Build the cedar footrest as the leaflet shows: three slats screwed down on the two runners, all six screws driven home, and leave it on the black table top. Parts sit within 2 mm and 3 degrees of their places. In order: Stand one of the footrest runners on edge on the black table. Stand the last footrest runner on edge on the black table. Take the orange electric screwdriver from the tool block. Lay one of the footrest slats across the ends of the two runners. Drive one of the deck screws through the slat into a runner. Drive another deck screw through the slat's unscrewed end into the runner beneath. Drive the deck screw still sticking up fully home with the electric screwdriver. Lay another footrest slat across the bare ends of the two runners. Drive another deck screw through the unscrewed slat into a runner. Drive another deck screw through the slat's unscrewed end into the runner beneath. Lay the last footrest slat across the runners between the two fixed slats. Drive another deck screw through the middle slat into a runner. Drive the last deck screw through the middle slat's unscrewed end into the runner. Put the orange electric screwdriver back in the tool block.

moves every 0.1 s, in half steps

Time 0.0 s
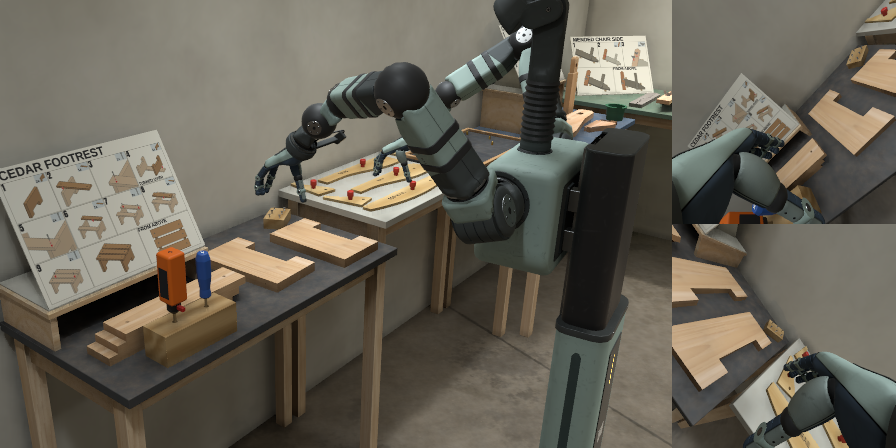C522 R539658723501600499414501551081t513490603i518589604m503590605r489590602e616564705 L474635623501600500586499448081t513510603i518411604m503411605r489410602e529562553

R502498498 L502498498
R502494498 L502496498
R502484498e496488502 L502486498e498488502
R502472500e496474502 L502472498e496472504
R502460500e496462502 L502460498e498462504
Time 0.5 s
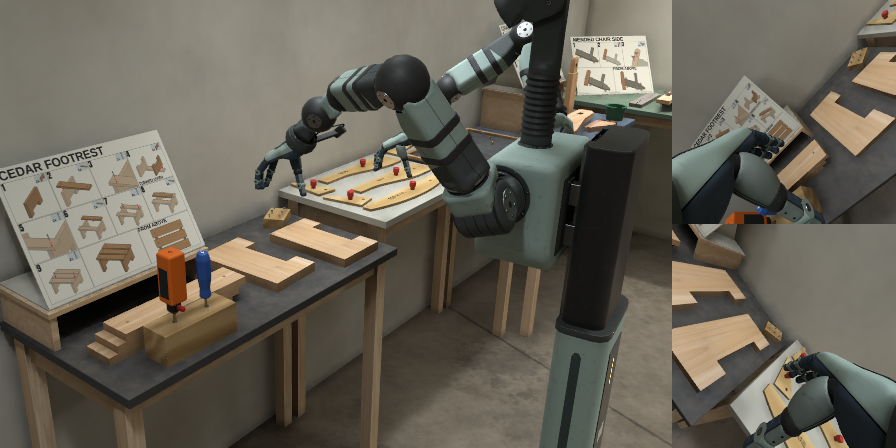C522 R539653723501600499414501551081t513490603i518589604m503590605r489590602e616561705 L474630623501600500586499448081t513510603i518411604m503411605r489410602e529559553

R502452498e498458498 L502450498e500458504
R500446498e500456496 L502446500e502456502
R500452498e498458498 L502454500e500458504
R502460498e496462502 L502460498e498462504
R502462500e496462502 L502460498e498462502
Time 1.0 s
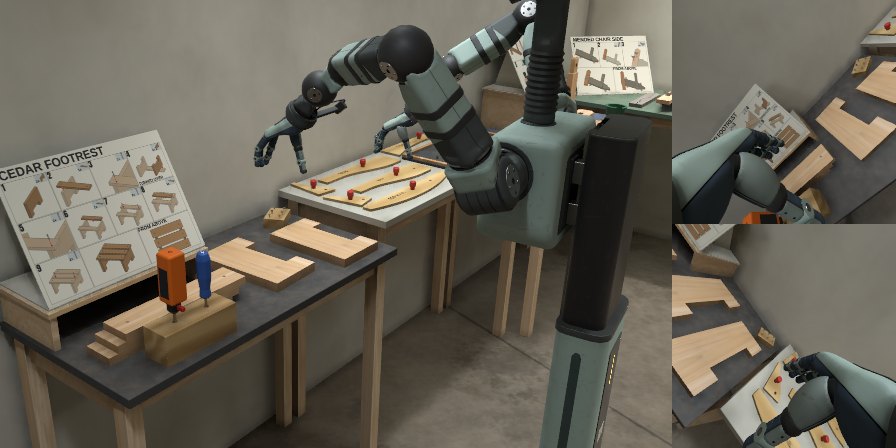C522 R539640723501600499414501551081t513490603i518589604m503590605r489590602e617549704 L474617623501600500586499448081t513510603i518411604m503411605r489410602e530548553

R502460500e496462502 L502460498e498462502
R502458498e496460500 L502458498e498460502
R502458498e496460502 L502460498e496460504
R502460498e496460502 L502458498e496460504
R502460498e496462502 L502458500e498460504
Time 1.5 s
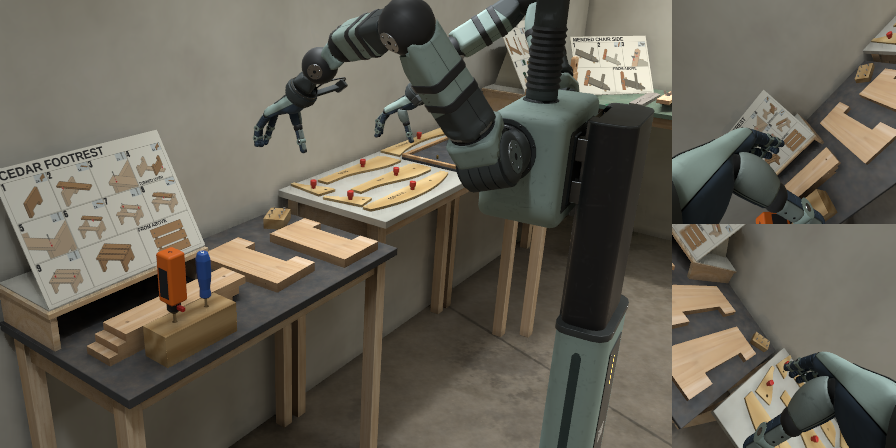C522 R539629723501600499414501551081t513490603i518589604m503590605r489590602e616538704 L474606623501600500586499448081t513510603i518411604m503411605r489410602e530536553

R502460498e496460502 L502460500e498460504
R502460498e496460502 L502462498e496460504
R502468498e492464506 L502468498e492464504
R502480500e492476506 L502480498e494476504
hold
